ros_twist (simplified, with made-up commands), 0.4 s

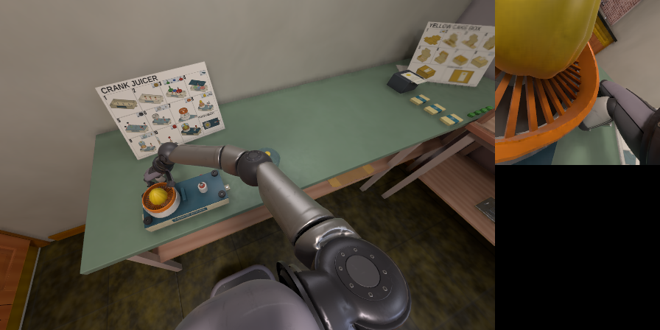R 553 165 18, 0 0 -100, 29 96 0, 17, tips 13 25 104, 20 54 105, 5 56 105, -8 34 49. Base. Head -22 55. Camera 119 -27 631, 53 -21 -82, -37 -93 0

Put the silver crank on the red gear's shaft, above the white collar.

twist: {linear: {x: -0.023, y: -0.035, z: 0.125}, angular: {x: -0.01, y: 0.01, z: -0.59}}
gripper: {position: 0.002}
thumb: {thumb_x: 0.002, thumb_y: 0.008, thumb_z: -0.004}
index: {index_x: 0.000, index_y: 0.000, index_z: 0.000}
middle: {middle_x: 0.000, middle_y: -0.004, middle_z: -0.003}
ring: {ring_x: 0.000, ring_y: 0.004, ring_z: -0.006}
cmd_vel: {linear: {x: 0.000, y: 0.000}, angular: {z: 0.000}}
head: {pan: 0.00, tilt: 0.00}
